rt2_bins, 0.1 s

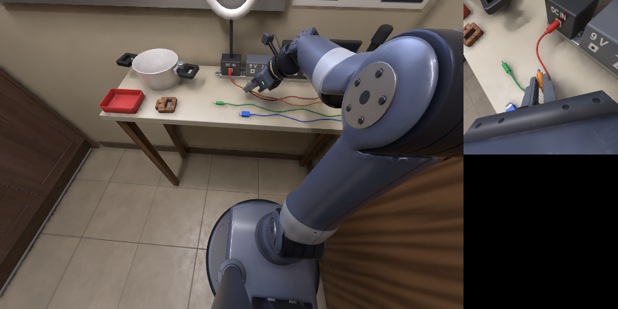R 521 140 850, 31 59 -74, 88 -47 -1, 11. Base. Camera 8 159 1228, 51 4 -86, 8 -100 0

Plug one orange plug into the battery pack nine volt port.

0 131 127 128 127 128 114 255 128 128 128
